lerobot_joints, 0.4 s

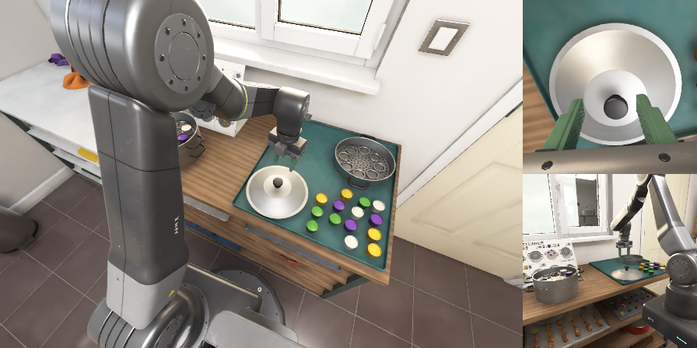R joints 96 38 82 1 60 10, -58 -506 913, 1 0 -100, -96 27 -1, 54. Torso joints 414. Base. Camera -145 -71 1446, 21 -55 -81, -93 -36 0
{"j1.pos": 96.1, "j2.pos": 38.4, "j3.pos": 81.7, "j4.pos": 0.5, "j5.pos": 59.8, "j6.pos": 9.6, "grip.pos": 49, "t1.pos": 414.1, "forward.pos": 0.0, "left.pos": 0.0, "turn_left.pos": 0.0}

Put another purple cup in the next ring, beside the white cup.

{"j1.pos": 106.6, "j2.pos": 41.9, "j3.pos": 79.0, "j4.pos": 0.2, "j5.pos": 59.2, "j6.pos": 12.8, "grip.pos": 49, "t1.pos": 414.1, "forward.pos": 0.0, "left.pos": 0.0, "turn_left.pos": 0.0}
